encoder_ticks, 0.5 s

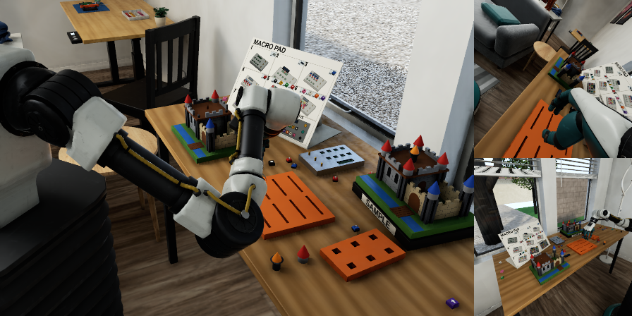R joints 15 52 114 75 -84 -28, 461 -352 141, 1 0 -100, 62 78 0, 37, tips 15 21 124, 24 72 125, 6 73 125, -10 40 66, -22 39 59. Torso joints 326. Base. Camera -449 -742 728, 78 37 -50, 43 -90 0
2224,2635,3342,2903,1097,1726,37,15,21,124,24,72,125,6,73,125,-10,40,66,-22,39,59,326,0,0,2048

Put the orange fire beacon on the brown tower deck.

2181,2690,3368,2964,1132,1702,37,15,21,124,24,72,125,6,73,125,-10,40,66,-22,39,58,326,0,0,2048
